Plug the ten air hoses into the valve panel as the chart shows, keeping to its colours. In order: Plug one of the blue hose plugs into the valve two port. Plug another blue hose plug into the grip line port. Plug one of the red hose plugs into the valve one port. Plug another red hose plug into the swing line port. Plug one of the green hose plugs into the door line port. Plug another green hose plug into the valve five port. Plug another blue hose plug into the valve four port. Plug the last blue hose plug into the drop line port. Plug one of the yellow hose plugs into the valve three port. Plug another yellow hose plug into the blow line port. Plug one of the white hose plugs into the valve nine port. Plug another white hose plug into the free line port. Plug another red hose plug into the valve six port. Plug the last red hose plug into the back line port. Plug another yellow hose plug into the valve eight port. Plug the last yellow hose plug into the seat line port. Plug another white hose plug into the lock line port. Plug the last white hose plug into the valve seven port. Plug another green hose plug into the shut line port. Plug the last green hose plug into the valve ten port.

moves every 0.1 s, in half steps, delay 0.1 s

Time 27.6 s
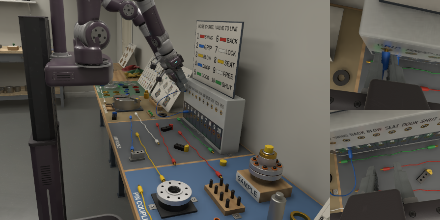C519 R531570563551584518533500405030e469467526 L536594614553583518531500405013e461493597

L521492508
L523492508
L525492509
L523494508
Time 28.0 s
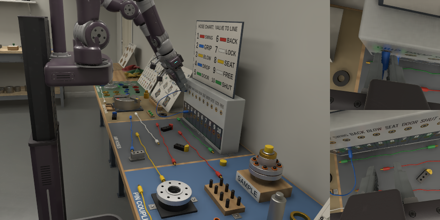C519 R531570563551584518533500405030e469467526 L537594614553583518531500405014e462493598

L523492508
L525492509
L527492511
L531490511
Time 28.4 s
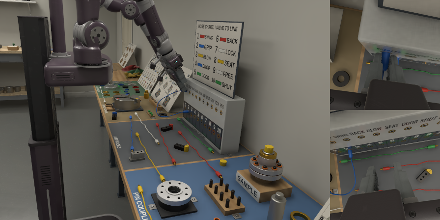C519 R530570563551584518533500405030e469467526 L537594614553583517531500405013e464492598

L533490511
L535490512
L539490514
L506504503500500500500
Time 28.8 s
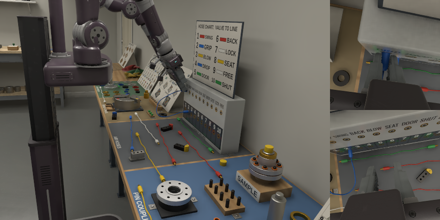C519 R530570563551584518533500405030e469467526 L537594614552584517531500405014e465492598

hold
hold
hold
hold
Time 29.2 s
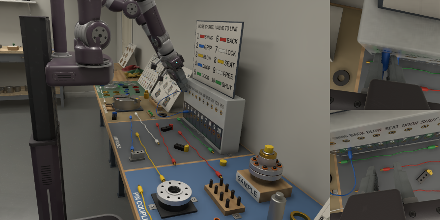C519 R531570563551584518533500405030e470467526 L537594614551584517531500405013e464491598

hold
L502500500
L498502500
L496502500
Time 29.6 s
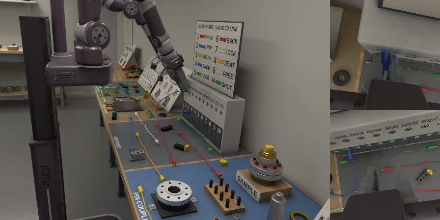C519 R532571563551584518533500405030e469467526 L537594614552584517531500405013e463492598

hold
hold
hold
L498498500500500500500
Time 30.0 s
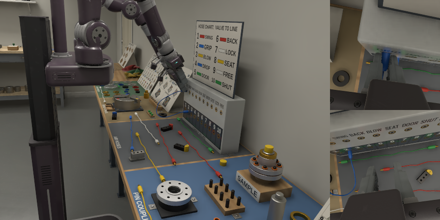C519 R532571563551584518533500405030e469467526 L537594614552584517531500405013e463492598

hold
hold
hold
L498498500500500500516
hold
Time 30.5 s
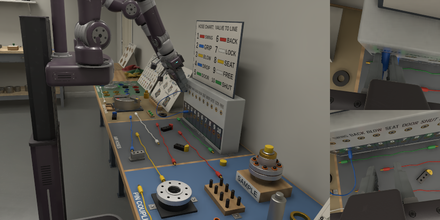C519 R531571563551584518533500405030e469467525 L537594614552584517531500405013e463492598

hold
hold
hold
L492488497
L486474495
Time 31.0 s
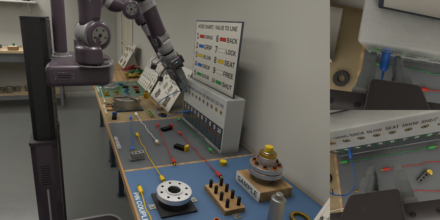C519 R531571563551584518533500405030e469467525 L537594615552584517531500405029e463491598

R498496498 L480452494500498500500
R498494496500502500500 L477434494500494500500
R501486494500506500500 L477426494500486502500
R505480490500508500500 L478426496500480502500
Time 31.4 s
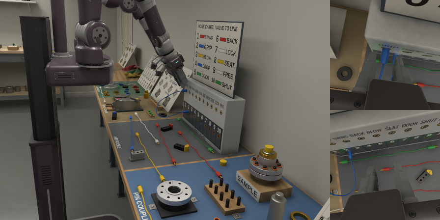C519 R532570563551584517532500405030e469466525 L533583614552584518534500406029e459479596

R509476489500510500500 L482430500500472504500
R511472487500512498500 L484434502500466504500
R516470483500514498500 L482442502500464504500
R518470480500518500500 L478446502500464502500
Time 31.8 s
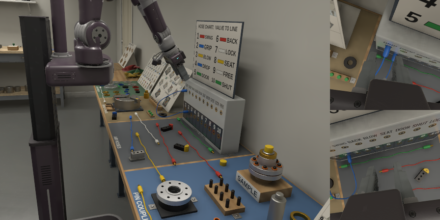C519 R534565561553584513524500403030e470462525 L530569614545585528553500415029e458465593

R527476471500522500500 L466458501500462504500
R540482460500526498500 L454470499500462504500
R554490447498530498500 L444484498498464502500
R560496438498534498500 L438494498498464502500
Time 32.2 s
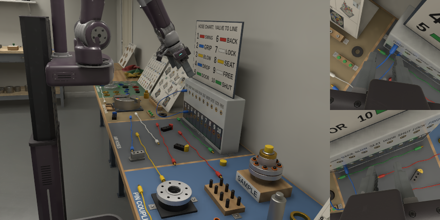C519 R542560554554584504507501400030e474460524 L522561614535586538573500432029e454459591

R562504438500534498500 L436504498498462504500
R560510442500534498500 L440510498498462502500e495496491
R549520449498530498500 L448522497498466502500e507504493
R538526460498526498500 L458530498498468502500e517512494
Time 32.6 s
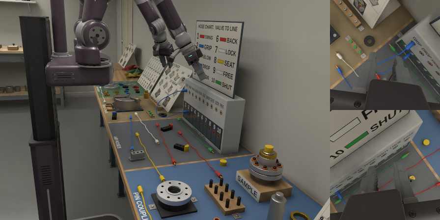C519 R554562541554584491483500401030e483464524 L510562613524587544588499453029e452458589

R525526474500520498500 L468530499500474502500
R514520483500514498500 L480520500500482502500
R505510492 L488512499
R498502498498502498500
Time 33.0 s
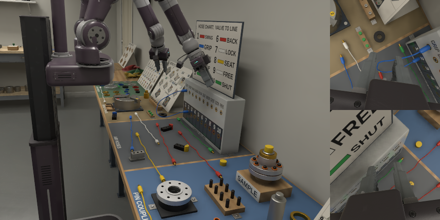C519 R560568536552584484470500404030e487468524 L505568613515587546595500469029e455461588

hold
hold
hold
B502497492
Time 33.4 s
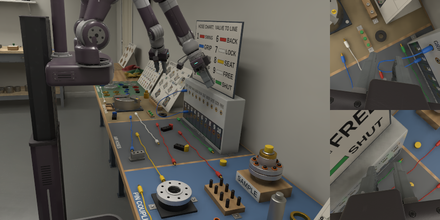C519 R559568536553583483470500405030e487468524 L504568613515587546595501469029e455461588

B506490477
R500500496 B510481460
B512475447
B514471438
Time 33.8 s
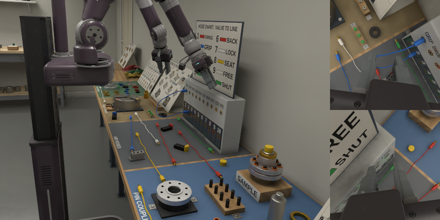C519 R562567520552583478462499407030e490469511 L514568602519588544592500461029e465461578

R500500492502500500500 B515470436
B514472441
B511478453
B507486469
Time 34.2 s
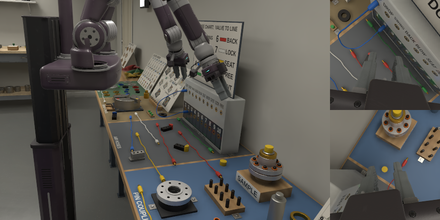C519 R567568482547583471447500415030e492468489 L533568571526587541584501445029e479461559

B503494486
hold
hold
hold
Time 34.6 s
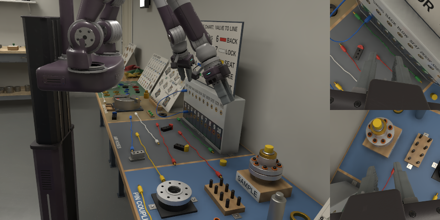C519 R565568475546583469443500418030e492468486 L535568566528587540582501442029e481461556

hold
hold
hold
hold
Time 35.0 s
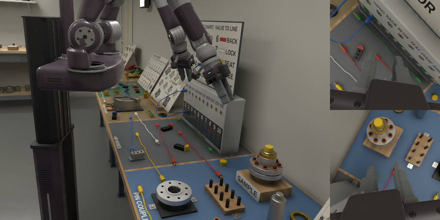C519 R566568475546583469443500418030e493469486 L536568565528587540582501442029e481461556

hold
hold
R498500500 L498500500
R498508498500504500500 L498508500500496500500
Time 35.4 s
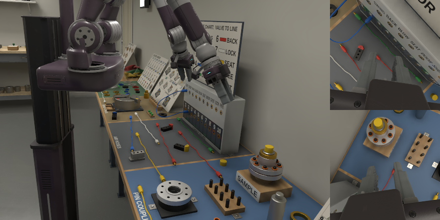C519 R566568475546583469443500418030e493469486 L535568566528587540582501442029e481461556

R498518498500508500500 L496518501500490500500
R496532499500512500500 L496534501498480500500
R496546499500516498500 L494548501498474500500
R495558497500522498500 L494556501498470500500
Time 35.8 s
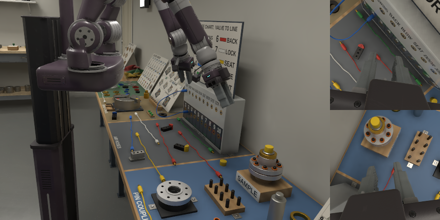C519 R565573475544583466438500422030e496474487 L535574566523588542587501451029e486467554

R495562497498524498500 L494560501498466500500
R493562497498524498500 L494564501496464499500
R493562497500522500500 L494564499496466499500
R493562497500524498500 L492564500498466498500
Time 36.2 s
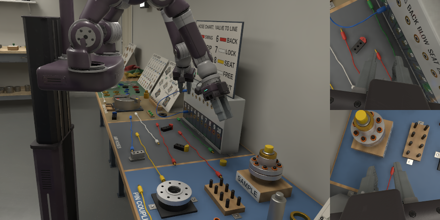C519 R565587474537583458425500434030e502486490 L534588566511589545597501474029e494478551

R493562497500524498500 L492562500498466498500
R493562497500524498500 L494564499496466499500
R494562499500522498500 L494564499496466499500
R494564499500522498500 L494564499498466498500
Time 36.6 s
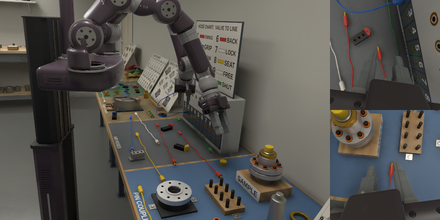C519 R564601473529582451414500448030e507499493 L533602566500590545600500500029e501491550

R494564499500524500500 L494564499498466498500
R494564499500522500500 L494564499496468499500
R494566499500518498500 L495566497496472499500
R494566499500512498500 L496566499498480498500
